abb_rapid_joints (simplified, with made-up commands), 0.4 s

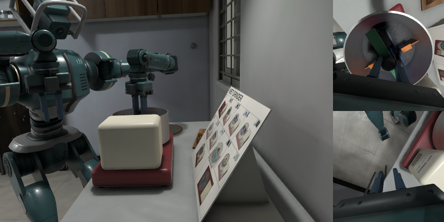R joints 116 53 -95 129 -68 92 -90, 325 -180 230, -1 1 -100, 26 97 1, 26. L joints 93 47 -82 126 97 -96 -19, 350 149 174, 0 -2 -100, 99 -14 0, 35. Torso joints 316. Base. Camera 1026 -545 379, -61 77 -20, 79 61 -5
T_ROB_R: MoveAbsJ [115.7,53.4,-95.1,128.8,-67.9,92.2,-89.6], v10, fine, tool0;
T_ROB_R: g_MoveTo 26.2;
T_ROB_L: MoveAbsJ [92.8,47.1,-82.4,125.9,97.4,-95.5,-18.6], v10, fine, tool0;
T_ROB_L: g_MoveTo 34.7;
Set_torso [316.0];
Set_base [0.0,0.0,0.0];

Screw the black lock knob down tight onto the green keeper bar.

T_ROB_R: MoveAbsJ [115.8,53.2,-95.1,128.7,-67.8,92.3,-89.6], v10, fine, tool0;
T_ROB_L: MoveAbsJ [91.6,47.1,-81.0,125.2,97.6,-96.7,-71.8], v20, fine, tool0;
T_ROB_L: g_MoveTo 26.8;
Set_torso [315.1];
Set_base [0.1,-0.1,0.0];
